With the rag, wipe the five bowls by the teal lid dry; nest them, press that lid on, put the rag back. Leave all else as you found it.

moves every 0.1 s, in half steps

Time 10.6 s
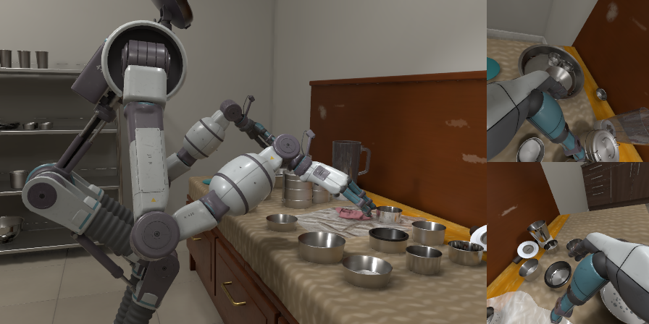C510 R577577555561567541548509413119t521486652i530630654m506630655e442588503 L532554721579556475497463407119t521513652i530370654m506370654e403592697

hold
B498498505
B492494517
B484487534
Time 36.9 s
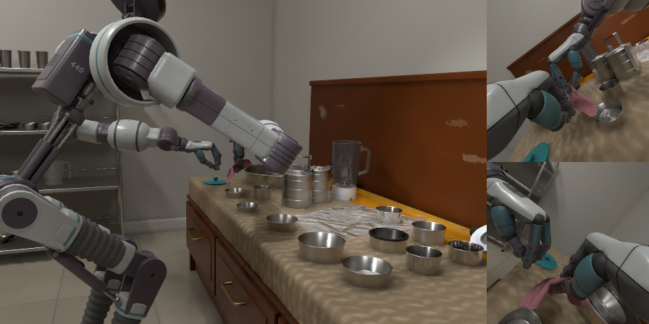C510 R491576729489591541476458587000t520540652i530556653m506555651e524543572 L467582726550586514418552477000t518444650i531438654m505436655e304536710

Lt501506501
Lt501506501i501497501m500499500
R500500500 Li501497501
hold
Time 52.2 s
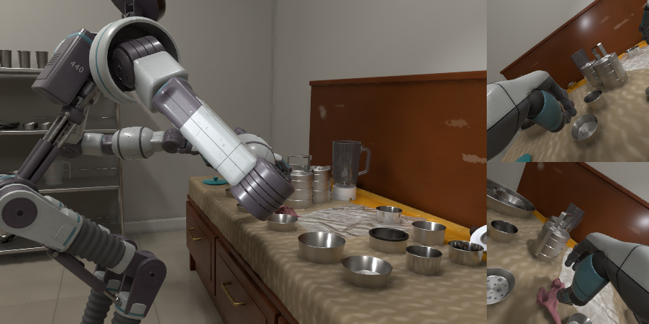C510 R526583629525595518577469555056t522520654i530596655m506596655e508554490 L475582707550586514418552477000t519441648i535444651m504436654e312553702

R504510502495504505500t500503500 Lt502493498i497503499m501504499
R512518504493510511500t500506499i500496499m500498499e509508525 Lt500504501i497495502m501501499
R517526506492516517500t500502500i500498500m500497500 Lt500509503i498493503m500500501
R519534507489520521500t500503500i500498500m500499500 Lt500509502i500495502
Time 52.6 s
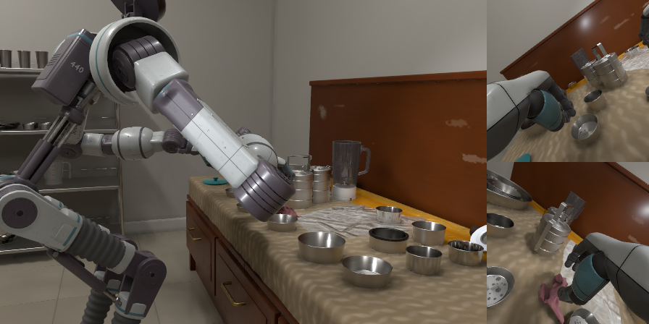C510 R528588630518598512584479550049t522524653i530593654m506594654e509556494 L475582707550586514418552477000t518442649i532440653m504435655e312553702

R519536509487520523500t500499500m500499500 Li501495502m500500501
R521538507487520521500 Lt501508502
R517552506490516517500 Lt500508502m500499500
R513564506492514513500e493518525
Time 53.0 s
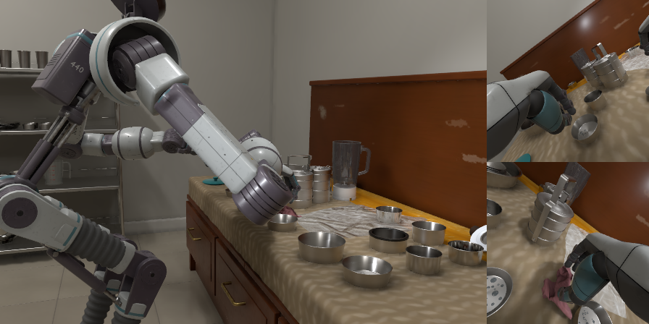C510 R531598631504600502592495539049t522523653i530593655m506594654e509561504 L475582707550586514418552477000t518449650i533436655m504435656e312553702

R508564503495508509500 Lt501500500i500501500m500501499
R504552501 Lt503487496i499508496m501505497
R500542498 Lt504477492i498515493m501508496
R500530498 Lt504478492i498514493m501508496
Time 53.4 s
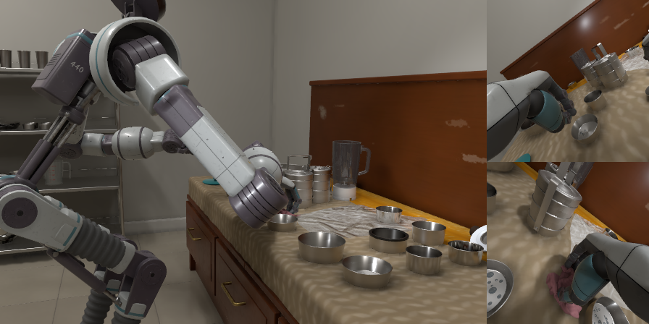C510 R532608631501600500593499537049t522523653i530593655m506594654e506564505 L475582707550586514418552477000t519445649i534440653m505436654e312553702

R500516500 Lt502489496i497507497m501505498
R500512500t500499500 Lt501500500i496499501m501502499
Lt500508503i497494503m501500500
Lt500510503i499494502m500499500
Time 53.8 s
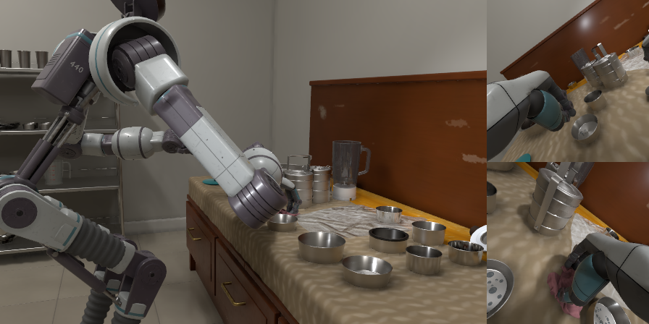C510 R532609631501600500593499537050t521523653i530593655m506594654e506564505 L475581707550585514418552477000t518441648i532440654m505436655e312553702

Ri500499500 Lt500510503i501496502
R498510498t500504500i500496500m500496500 Lt500509502i501496502
Ri500495500 Lt500509502i501496502
Ri500495500m500496500 Li501496501m500499501
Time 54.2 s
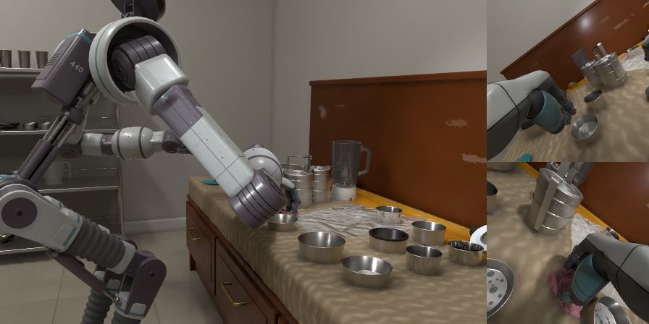C510 R532609631500600500593500537045t521524653i530589655m506590654e506564505 L475581707550585514418552477000t518448650i533436656m504435655e312553702

Rt501504500i500495500m500496500
Ri500495500m500496500 Lt501494498i499505498m500503499
Ri500495500m500496500 Lt503483494i499509495m501507496
Rt500504500i500495500m500496500 Lt504476491i499512494m501509495
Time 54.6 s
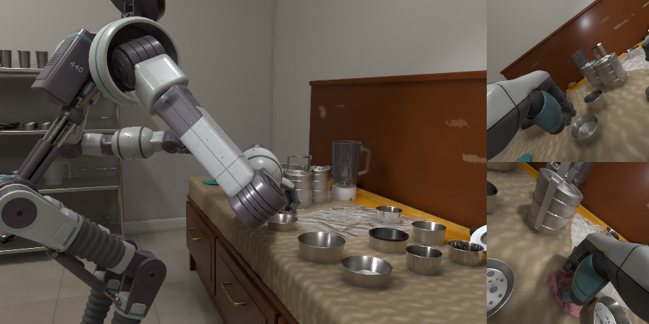C510 R532609631500600500593500537040t521524653i530583655m506586654e506564505 L475581707550585514418552477000t518446649i533441654m504437654e312553702

Rt500505500i500495500m500496500 Lt503483494i499508496m501506497
Ri500495500m500496500 Lt502493497i498501499m501503498
Rt501501500i500494500m500496500 Lt500504501i497494502m501501499
Ri500494500m500496500 Lt500509503i499492503m501499500
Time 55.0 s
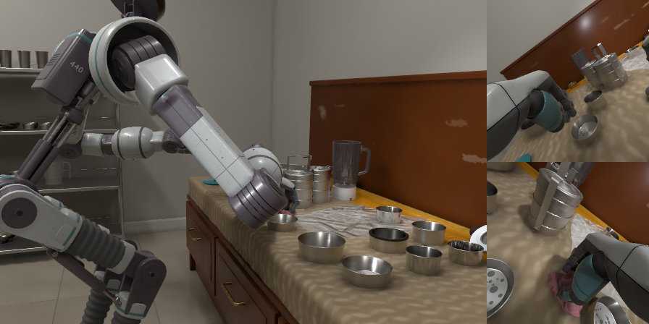C510 R532609631500600500593500537034t521525653i530578655m506581654e506564505 L475581707550585514418552477000t518441648i533441653m504436654e312553702

Ri500494500m500496500 Lt500509503m500500501
Ri500494499m500496500
Ri500493499m500496500 Lt499507502
Ri500494499m500496500 Lt499501500i499501499m500501499
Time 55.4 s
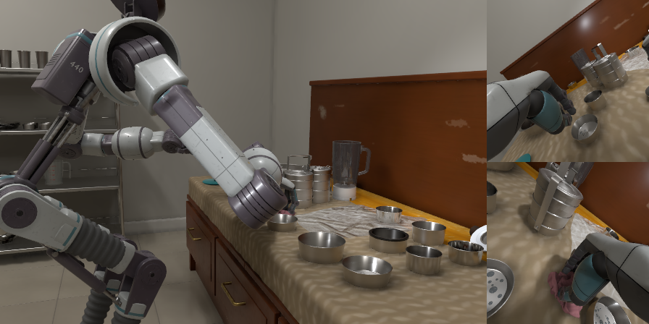C510 R532609631501600500593499537028t521524653i530570654m506576654e506564505 L475581707550585514418552477000t518450650i533436655m504435655e312553702

Rt500501500i500496500m500495500 Lt501488496i498509496m501504497
Ri500496500m500495500 Lt504478491i498515493m501508495
Ri500496500m500495500 Lt504478492i498514494
Ri500495500m500495500 Lt502488496i498507497m501505498
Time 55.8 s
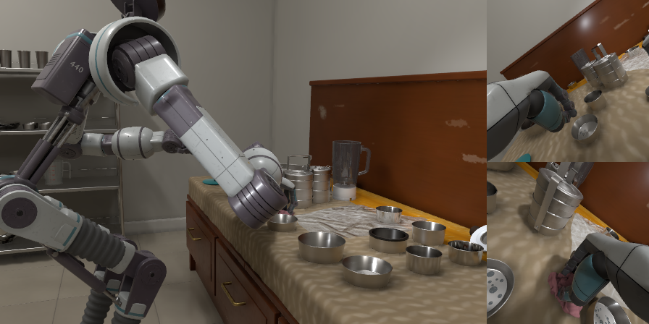C510 R532609631500600500593499537023t521524653i530566655m506570654e506564505 L475581707550585514418552477000t519441648i534444652m504436654e312553702

Ri500495500m500495500 Lt501499500i497499501m501502500
Ri500495499m500495500 Lt500507502i498494502m501500500
Ri500496499m500495500 Lt500508502i499494502m500499500
Rm500495500 Li500495502
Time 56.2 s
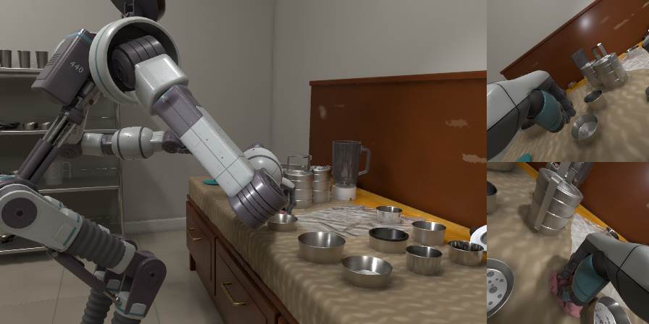C510 R532609631501600500593499537018t521524653i530561654m506564655e506564505 L475581707550585514418552477000t517443649i532440653m504435655e312553702

Rt501507500m500499500 Lt500507502i501496502
Rt501519498i499492497m500497498
Rt502530494i499485494m501494496 Lt500501500i500501500m500501500
Rt503534491i499483492m501491495 Lt502489496i499509496m501505498
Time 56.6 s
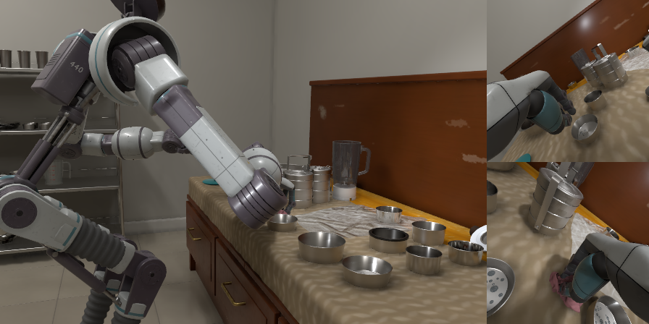C510 R532609631500600500593500537004t521533653i529556652m506561653e506564505 L475581707550585514418552477000t518449650i533436655m504435655e312553702

Rt503528492m501491497 Lt504478492i498515493m501508496
Lt504479492i498514493m501508496
Rt504527492m500494498 Lt502488496i498506497m501505498
R502492500t504527491 Lt501499500i497498501m501502499
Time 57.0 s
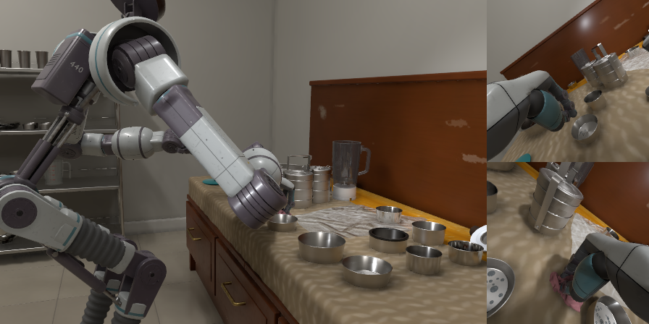C510 R532609631501600500593499537000t521537652i529557653m506557652e506564505 L475581707550585514418552477000t519441648i534443652m504436655e312553702

R502470500501498496500t504528491 Lt500507502i498493503m501500500
R500448502505492495500e517480490 Lt500509502i499494502
R496436501507486495500e522472483 Lt500508502i500496502m500501500
R492438503507478491500e520468472 Li501496502m499500500
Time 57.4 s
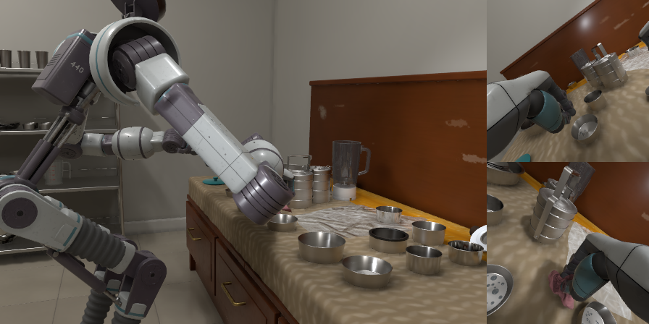C510 R532598632504600504590495544000t521538652i530558653m506557652e509561503 L475581707550585514418552477000t518446649i532437655m505435655e312553702

R491448505509470489500 Lt500506502
R491460505511466489500
R492468503511466489500 Lt501494499i499505498m501503499
R491470505511468489500 Lt503483494i498512494m502506497
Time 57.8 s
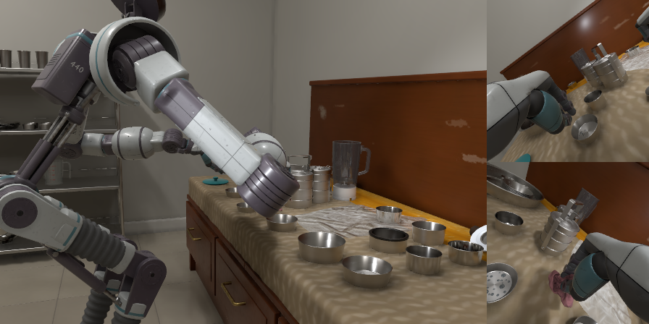C510 R530589633511599513576483563000t521538652i530558653m506557653e512554495 L475582707550585514418552477000t518448650i533438655m504436655e312553702

R493472505511468489500 Lt504476491i498516492m502509496
R491472505511466489500 Lt503483494i498510495m501506497
R492472503511466489500 Lt503493497i497502499m500504498
R494472503513466490500e511452459 Lt501503501i497495502m500502499
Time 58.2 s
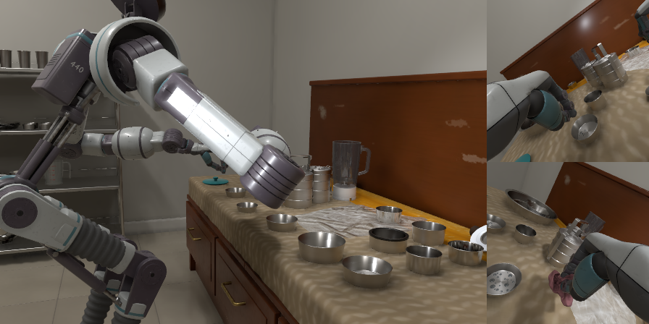C510 R528583634515596524557472577000t521538652i530558653m506557653e513546487 L475582707550585514418552477000t518441648i533442652m504435655e312553702

R493474505513468490500e513450461 Lt501509503i499493503m501500500
R496476503511472491500e510458469 Lt501508502m501500500
R496480503509476493500e507466477 Lt501508502i501495502
R498488502507484495500
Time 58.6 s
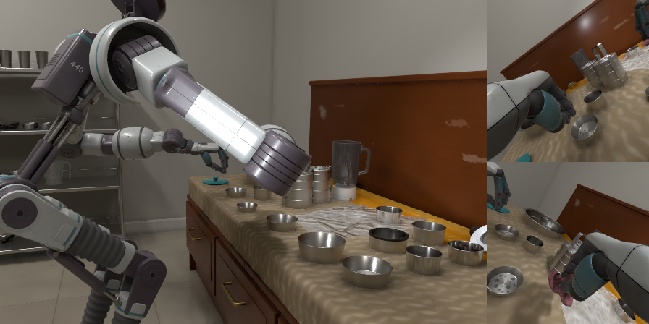C510 R527578636516593533540463584000t521539652i530558653m506557653e516537480 L475581707550585514418552477000t518445649i532438654m505435655e312553702

Lm499500500
hold
Lt501494498i499505498m500503498
Lt503483494i498511495m501506497
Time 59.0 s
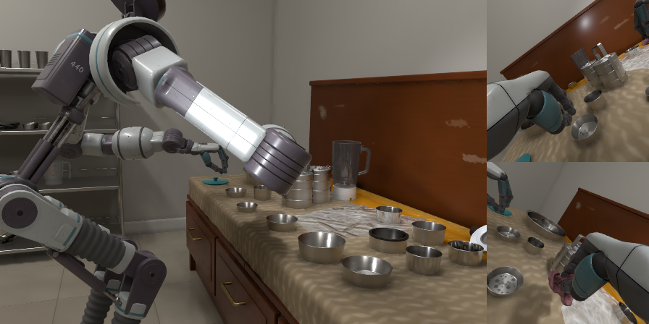C510 R527578636516593534538462584000t521539652i530558653m506557653e516536479 L475582707550586514418552477000t518449650i533437655m504435655e312553702

Lt504476490i498516492m502509495
Lt504479491i498514494
Lt503488495i497506497m501505497
Lt501499499i497498501m501503498
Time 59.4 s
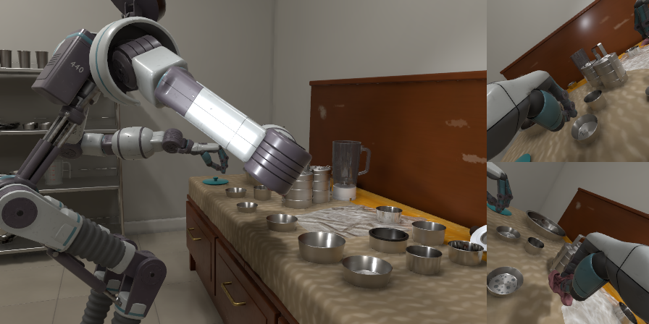C510 R527578636516593534538462584000t521539652i530558653m506557653e516536479 L475582707550586514418552477000t519440648i534443652m505436654e312553702

R494500515500496500500 Lt500505502i498494503m500501500
R487498539500490500500 Lt500510503i499493503m500500501
R479498566500482500500 Lt500509503m500499501
R475498585502476500500 Lt500508502i501495502
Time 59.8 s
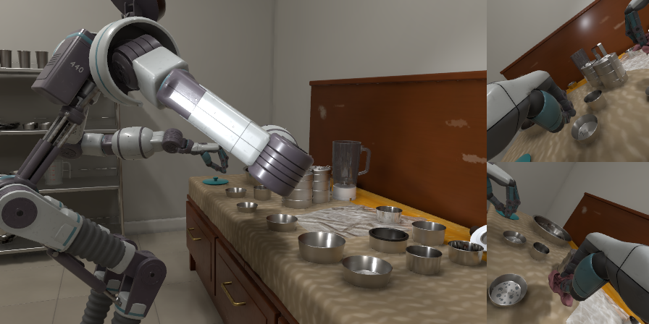C510 R524578646513592536530462587000t521539652i530558653m506557653e518539486 L475581707550586514418552477000t518443649i532439654m505435655e312553702

R469496597502474500500 Lt500508502
R467496601502472500500e536512595
R467494603502472500500e538502598 Lt501495499i499505498m500503499
R467496603502472500500e535496599 Lt503483495i498512495m501506497
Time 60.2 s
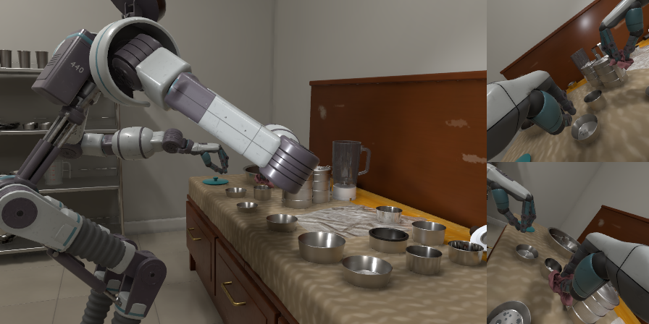C510 R517577667505592539512461591000t521539652i530558653m506557653e525542506 L475582707550586515418552477000t518448650i533438655m505436655e312553702

R467494603502472500500e531492601 Lt504476491i497516492m501509495
R467496603504472501500e529486603 Lt503483493i498511494m501507496
R467496603504472501500 Lt502492497i498503498m501504498
R467496603502472500500 Lt502502500i498495502m501502499
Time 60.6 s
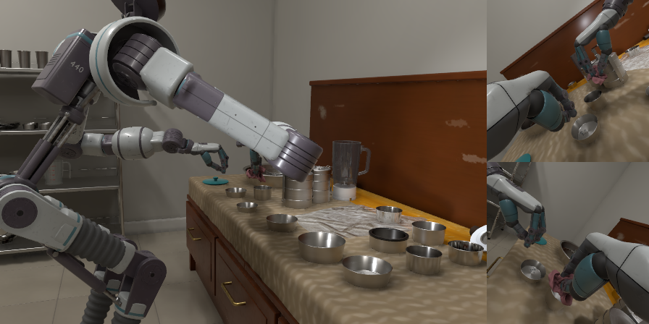C510 R509576689497591541493459591000t521539652i530559654m506557652e531540528 L475582707550586515418552477000t518441648i534442652m505435655e312553702

R469494601502474500500 Lt501508502i498493503m500499500
R471494597502474500500 Lt501508502
R476496580502478500500 Lt501507502i500496502
R482496560502484500500 Lt501506502i501497501
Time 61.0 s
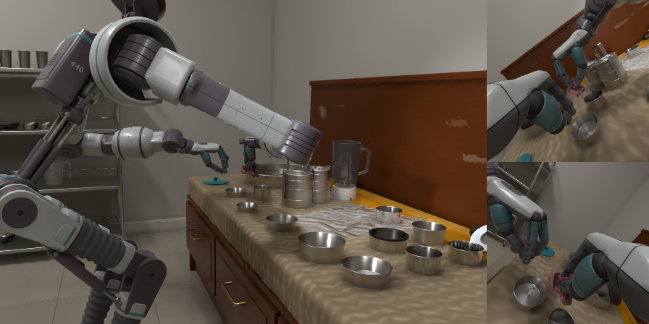C510 R503575708490591540478458588000t521539652i530559654m506557652e535533550 L475582707550586514418552477000t518448650i533436655m504435655e312553702

R490500533
R496498512502496500500 Lt501494499i499504498m501503499
Lt503483494i498511495m501506497
R500500500 Lt504476491i498516493m501509496
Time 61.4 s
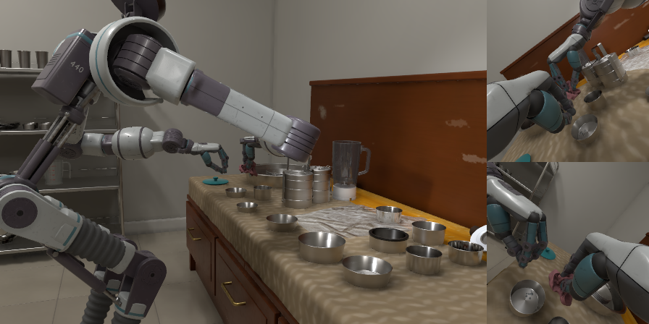C510 R502575711489591541475458587000t521539652i530559654m506556652e535532555 L475581707550586514418552477000t519446650i533438654m505436654e312553702

Lt503482493i498512495m501507497
Lt502492497i497505498m501504498
Lt500503501i497496502m501501500
Lt500509503i499493503m500499501
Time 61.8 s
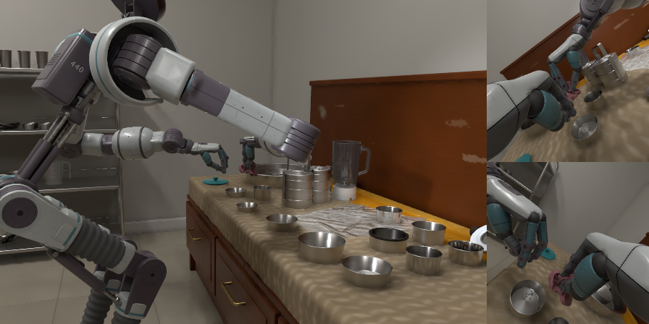C510 R502575711489591541475458587000t521539652i530559654m506556652e535532555 L475582707550586514418552477000t519441648i533440654m505436655e312553702

Lt500509502
Lt500509502
hold
hold
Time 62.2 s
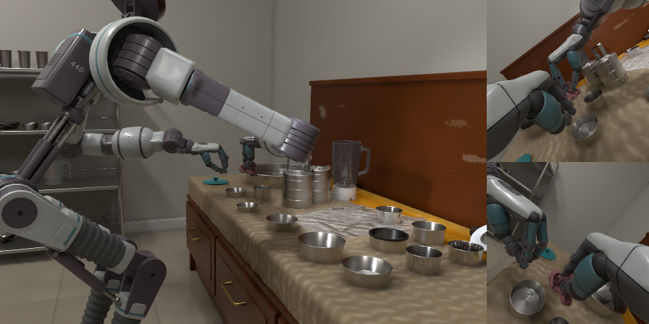C510 R502575711489591541475458587000t521539652i530559654m506556652e535532555 L475582707550586514418552477000t518449650i533436655m505435655e312553702

Lt501499500i500502499m500501499
Lt502487496i499509496m500505497
R494506503492500499500e504488515 L502514500501500496500t504477491i498515492m501508495
R485512506480500497500 L504534502503500490500i498513494
R476518513472500496500 L505558505504500484500t502489496i497506497m501504498
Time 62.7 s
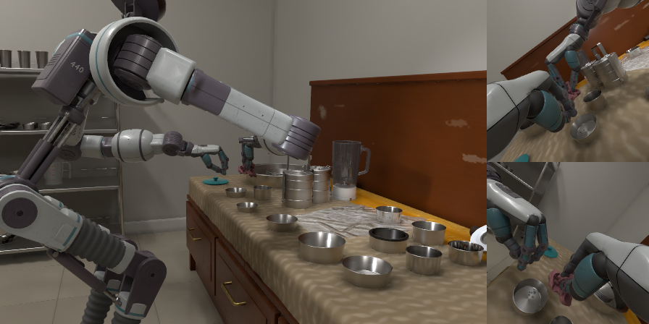C510 R500577711489593535475463590000t521539652i530559654m506556652e535530558 L476585707552584515419555477000t519441648i535444651m505437654e311556699

R472520515468500496500 L505572507505500480500t501500500i497497501m501502499
R470526514464498495500 L501574504504500486500t500507503i497494503m500500501
R472528515464498495500 L500566500503500494500t500509503i499494503m500500501
R470540512468500496500 L500546500
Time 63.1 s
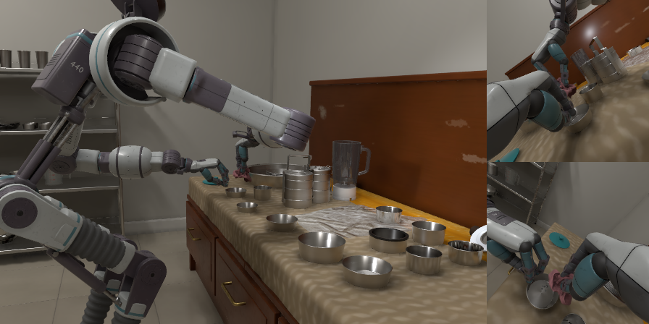C510 R494582713492599512473487595000t521539652i530559653m506556652e534525572 L477599708560578517425563479000t518442649i532439654m505435655e310567685

R473556509474500495500 L500532500i501496501m500499500
R479568505484500496500e481510540 L500516500m500499500
R486572500492500499500 L500510500500500500500i500502500m500502500
R494572499 Lt501498499i499505499m500504499
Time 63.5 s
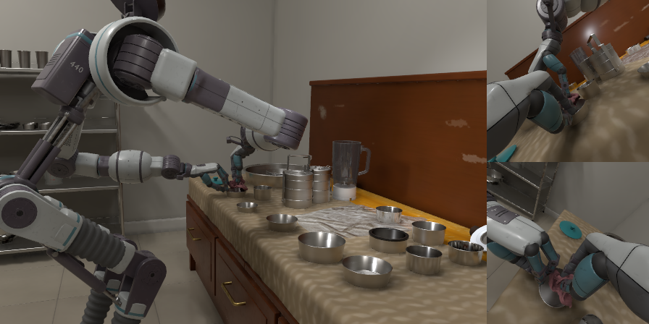C510 R489596714494600498473500596000t521539652i530559653m506556652e530527581 L477602708561577518425563479000t519449651i533436655m504434655e311569683

R498572500 Lt501497500m501504499
R500558500 Li498504499m501504499
R500540500 Lt502497500i498504499
R502520500 Lt502499500i499503499
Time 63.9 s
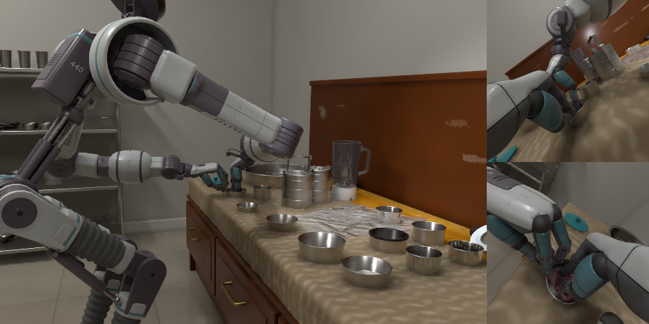C510 R489608714494600498473500596000t521539652i530559653m506556652e527534581 L477602708561577518426564480000t519448651i532438655m505435655e311569682

Lt502500500i499502499m501503499
R500508500
Lt501499500i500501500
hold
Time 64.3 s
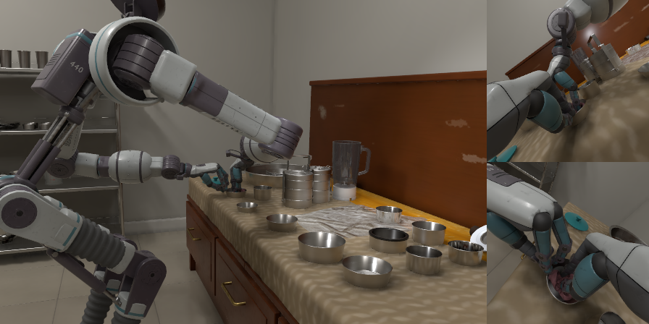C510 R489608714494600498473500596000t521539652i530559653m506556652e526534581 L477602708561577518426564480000t519450652i531440654m505435655e311569682

R496508501 L502508500m500504499
R490506503e499498504 L502506500t501499500
R484506498e502498500
R485506490
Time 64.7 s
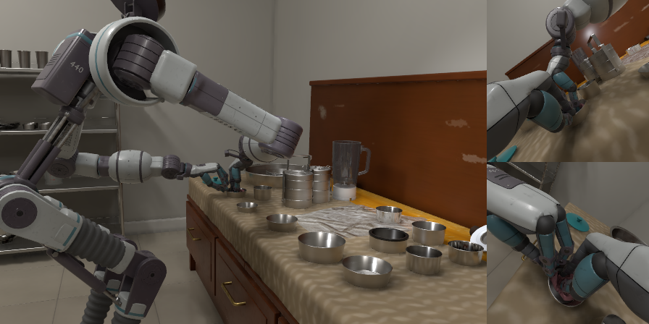C510 R487608714494600498473500596000t521539652i530559653m506556652e527533582 L477602708561577518426564480000t519450652i532438655m505436655e311569683

R496506483
R508506483 Lm501503498
R517506490
R523506497
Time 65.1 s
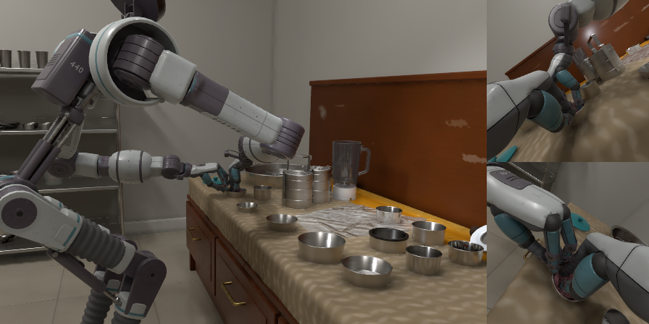C510 R488608711494600498473500596000t521539652i530559653m506556652e528533579 L477602708561577518425563480000t519450652i532438655m505436655e311569683

R522506505
R519506511 Lt502499500
R510506517
R504506519 Li499502499
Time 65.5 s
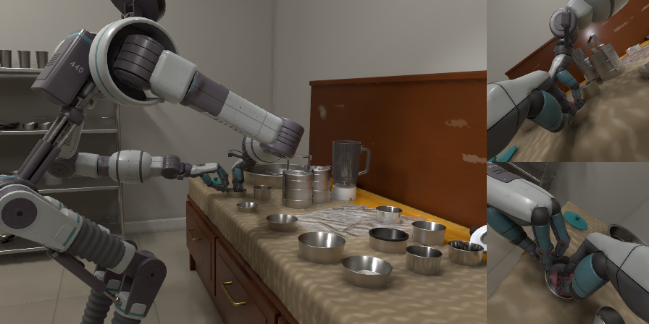C510 R491608713494600498473500596000t521539652i530558653m506555652e527533580 L477602708561577518425563479000t519450652i532438655m506436655e311569683

R494506517
R486506512 L500506500
R479508505
R478508495
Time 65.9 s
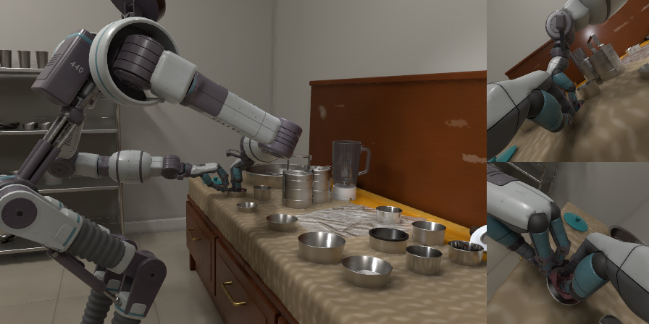C510 R489608715494600498473500596000t521539652i530558653m506556652e526534583 L477602708561577518425563479000t519449652i531438655m506435655e311569683

R483506488
R490508481e506498485
R501508480
R511508481
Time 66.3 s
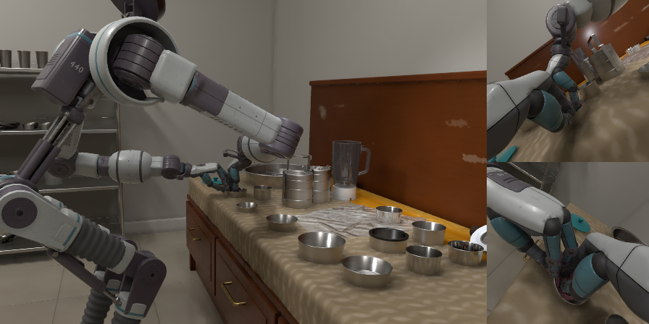C510 R487608712494600498473500596000t521539652i530559654m506556652e527533580 L477602708561577518425563479000t519449652i531438655m506435655e311569683

R518508488
R523508497
R522508505
R519508511 Lt501499500i500502500
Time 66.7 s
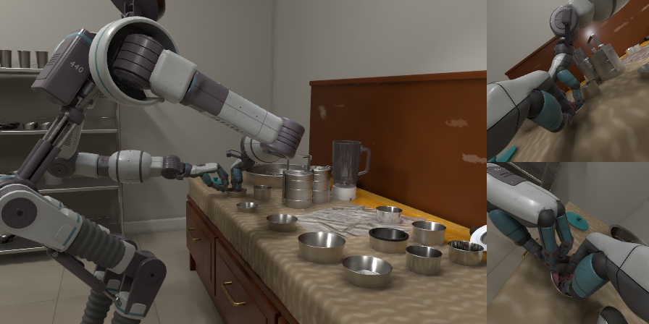C510 R490608712494600498473500596000t521539652i530559653m506556652e528533579 L477602708561577518425563479000t519449652i531438655m506435655e311569683

R510508515
R504508519
R493508511
R486506502
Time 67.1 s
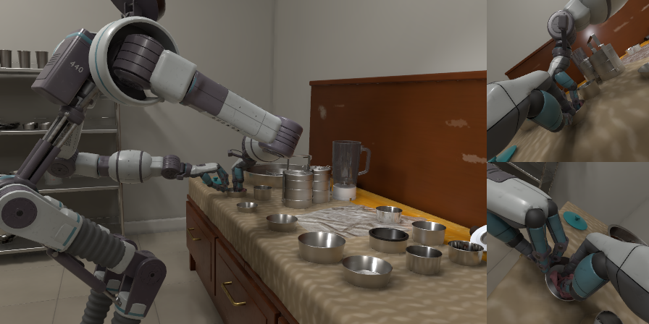C510 R491608714494600498473500596000t521539652i530558653m506556652e526533582 L477602708561577518425563480000t519449652i532438655m506435655e311569683

R488488496
R495462495e515480494
R502430498e523460495
R506410501
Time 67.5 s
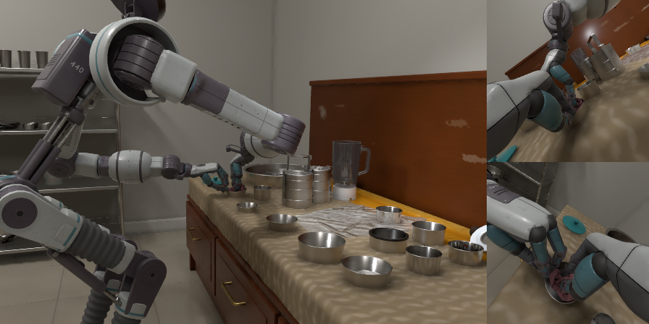C510 R489603714494600498473500596000t521539652i530559653m506556652e529529581 L477602708561577518425563479000t519449652i532438655m506436654e311569683

R514406498508500501500
R523414495518500502500 L500504500
R530434490526500505500 L502486500
R530456488531500506500 L502460500
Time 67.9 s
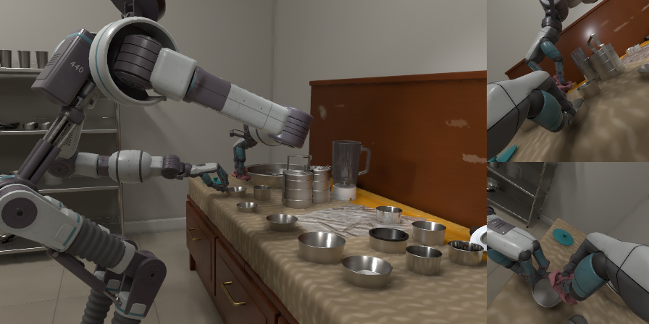C510 R493582713493599510473489596000t521539652i530559653m506556652e534525574 L477601708561578517425563479000t519450652i532438655m506437654e311569683

R528474485536500505500e512522425 L502432500497500508500i500499500m500500499e500452564
R528478484536500505500 L500414500496500516500
R526480485531502506500 L498420500495500520500
R522488489528502506500 L498440498494500517500m500501500
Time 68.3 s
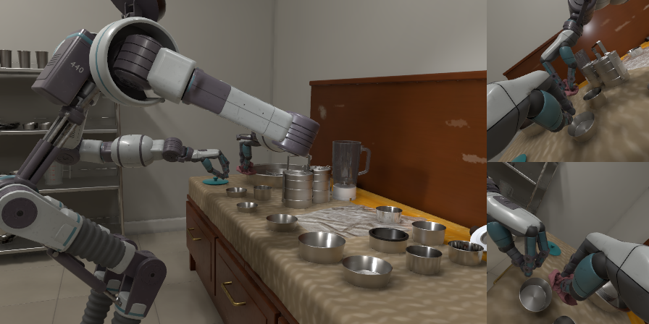C510 R499576711490594533475465590000t521539652i530559654m506556652e536529559 L477586708554583516420556478000t519449652i532436655m506436654e312556699

R513494496518500502500 L498466500m500501500
L500486502499500504500
Li499501499
R498502500 L500500500t502499499i499502499
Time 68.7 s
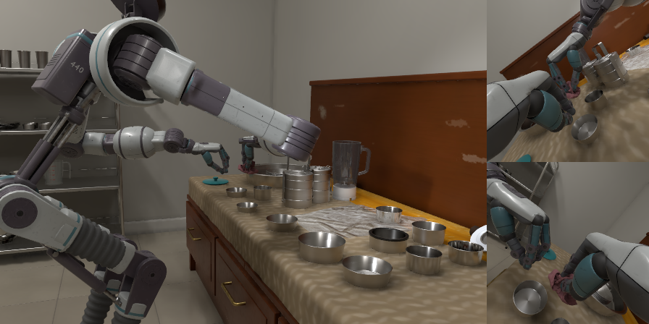C510 R501575711489591541475458587000t521539652i530559654m506556652e535531555 L476582708549586515418552477000t519449652i532436655m506436654e313552704

Lt502498500
hold
hold
hold
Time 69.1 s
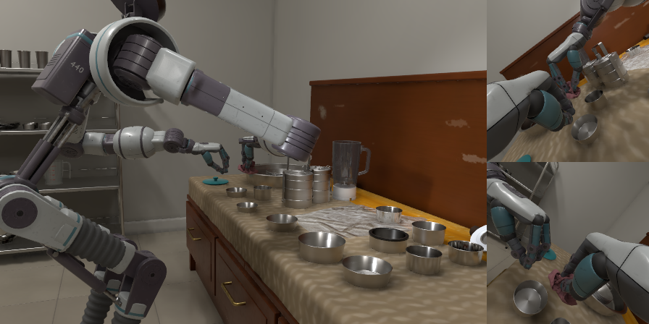C510 R501575711489591541475458587000t521539652i530559654m506556652e535531555 L476581708550586515418552477000t519449652i531436655m506436654e313552704

R503500478500506500500 L504500482500508500500
R506500452500514500500 L509500461500514500500
R510502423500520500500 L515498444500520500500
R512500407502524500500 L517500432498524500500
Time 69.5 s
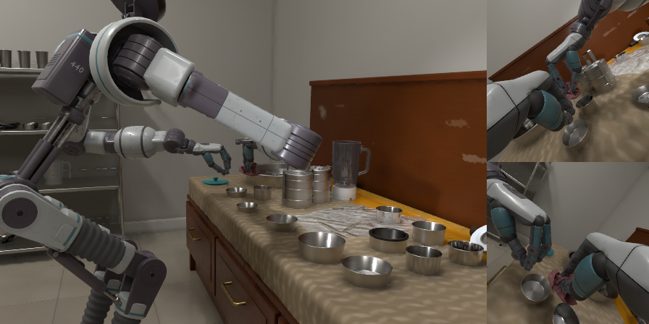C510 R502575702492591541483458589000t521539652i530559654m506556652e534535545 L478582701551586510416552484000t519449652i531436655m506436655e314550706

R513502397502528500500 L520500426498528500500
R512502395500530500500 L520502422500530500500
R512502395500530500500 L520502422500530500500
R514502395500530500500 L520502420498530502500
